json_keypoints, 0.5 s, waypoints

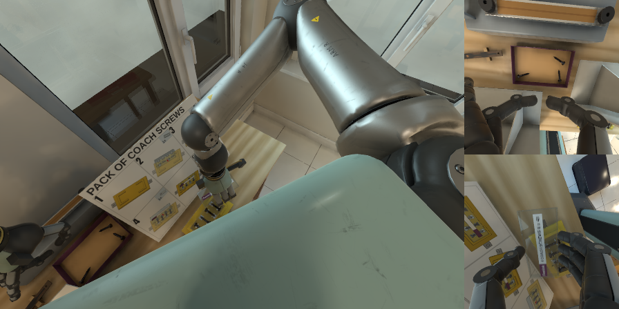R 320 -78 102, 1 -1 -100, -99 -10 -1, 54, tips 0 -37 145, 23 35 146, 0 35 146, -23 35 147. L 330 359 179, -1 0 -100, 49 -87 0, 12, tips 0 15 129, 23 -102 129, 0 -14 131, -23 -103 129. Camera 114 -28 709, 44 -22 -87, -44 -90 0
{"right": {"points": [319.3, -77.0, 221.9, 357.1, -74.5, 102.2, 283.5, -82.2, 101.6], "thumb": [0.0, -36.8, 145.1], "index": [23.0, 34.5, 146.3], "middle": [0.0, 34.9, 146.4], "ring": [-23.0, 35.3, 146.9]}, "left": {"points": [331.0, 358.6, 299.3, 338.1, 345.0, 179.2, 322.5, 372.5, 179.3], "thumb": [0.0, 15.5, 128.7], "index": [23.0, -102.5, 129.0], "middle": [0.0, -13.8, 130.5], "ring": [-23.0, -102.6, 128.8]}}

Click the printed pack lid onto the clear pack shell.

{"right": {"points": [277.1, -17.0, 181.5, 303.6, -2.8, 61.6, 252.4, -32.5, 61.4], "thumb": [0.0, -29.4, 144.1], "index": [23.0, 31.0, 146.2], "middle": [0.0, 31.3, 146.7], "ring": [-23.0, 32.5, 146.5]}, "left": {"points": [330.6, 359.3, 299.1, 337.8, 345.6, 179.1, 322.2, 373.1, 179.2], "thumb": [0.0, 16.1, 128.7], "index": [23.0, -102.0, 129.4], "middle": [0.0, -13.9, 130.4]}}
